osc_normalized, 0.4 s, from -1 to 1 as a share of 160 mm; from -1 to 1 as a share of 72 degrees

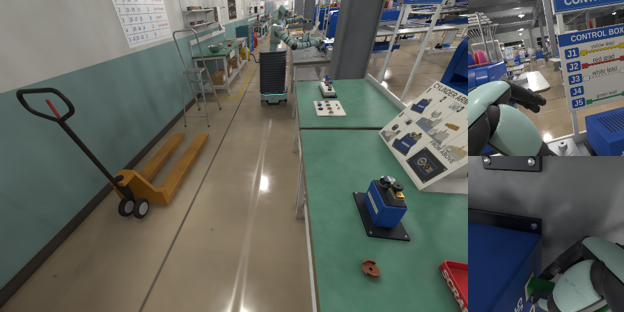R 685 -185 52, 68 73 -3, -4 0 -100, 2, tips 11 30 103, 13 52 105, 6 38 53. L 527 254 323, 36 -60 -71, -93 -15 -35, 81, tips 13 10 103, 18 -89 104, 3 -90 105. Base. Camera 171 -3488 600, -24 77 -59, 97 21 -11

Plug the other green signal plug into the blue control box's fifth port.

[-0.059, 0.003, -0.014, 0.000, 0.000, 0.000, 1.00, 0.000, 0.000, 0.000, 0.000, 0.000, 0.000, 0.000, 0.000, 0.000, 0.008, -0.001, -0.003, 0.000, 0.000, 0.000, -1.00, 0.000, 0.000, 0.000, 0.000, 0.000, 0.000, 0.000, 0.000, 0.000, 0.000, 0.000, 0.000]
